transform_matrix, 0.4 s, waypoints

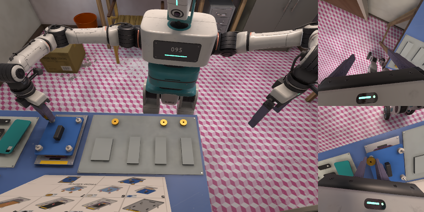R 421 -544 82, 0 0 -100, 33 95 0, 32. L 399 354 216, 0 0 -100, 58 -82 0, 128. Base. Camera 797 -23 743, -60 -4 -80, -10 99 3
right matrix: -0.946 0.326 0.000 0.421 0.326 0.946 -0.003 -0.544 -0.001 -0.002 -1.000 0.082; gripper: 0.032
left matrix: 0.815 0.579 -0.004 0.399 0.579 -0.815 -0.001 0.354 -0.004 -0.001 -1.000 0.216; gripper: 0.128
base: 0.000 0.000 0.000

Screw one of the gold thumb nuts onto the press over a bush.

right matrix: -0.945 0.326 0.001 0.421 0.326 0.945 -0.002 -0.544 -0.002 -0.002 -1.000 0.073; gripper: 0.027
left matrix: 0.815 0.579 -0.004 0.398 0.579 -0.815 -0.001 0.354 -0.004 -0.001 -1.000 0.216
